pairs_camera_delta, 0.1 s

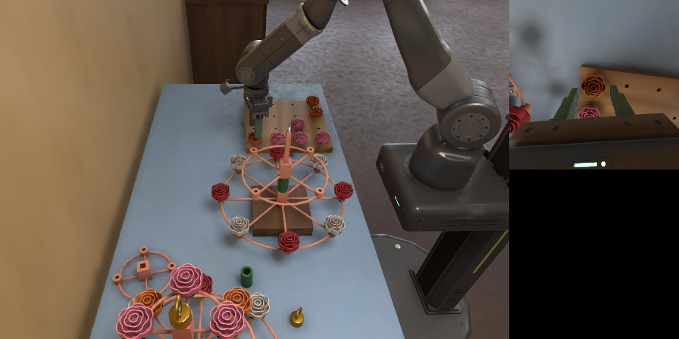R 2 -125 1095, -2 73 68, -25 -66 71, 52. Base. Camera 727, 2 -73 -68

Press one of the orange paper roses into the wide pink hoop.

position x=+0 y=+1 z=-1 | base forward=+0 left=+0 turn_left=+0.0
